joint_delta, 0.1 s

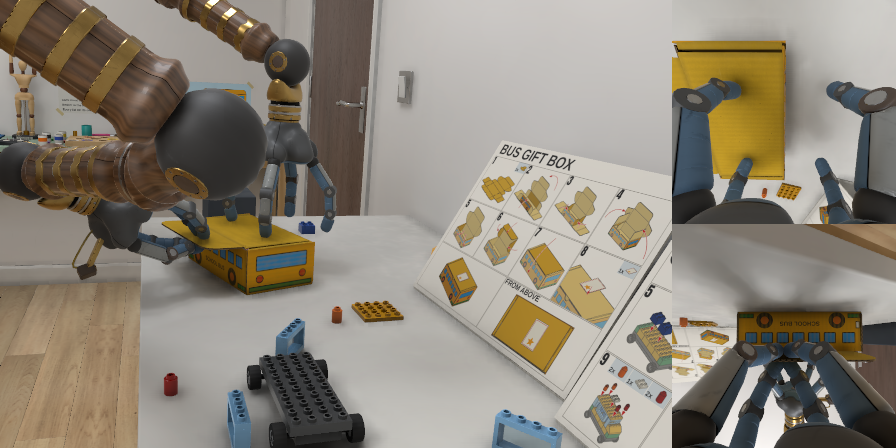R joints 30 60 -127 125 -17 -103 60, 576 -4 83, 90 1 -44, 30 71 64, 9, tips 0 -15 179, 14 -1 179, -3 14 179, -15 2 179. L joints 14 96 -120 76 105 -63 -78, 758 29 95, -2 0 -100, 70 72 -2, 159, tips 0 90 179, 90 0 179, 1 -89 179, -89 0 179. Torso joints 322. Base. Camera 151 -997 371, 57 79 -23, 82 -57 6

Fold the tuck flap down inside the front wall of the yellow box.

R501495501502508497496503t500498499i501500500m501502499r498499499 L502502494511488513513500t500500500i500501500m500501501r501500500 B500500500
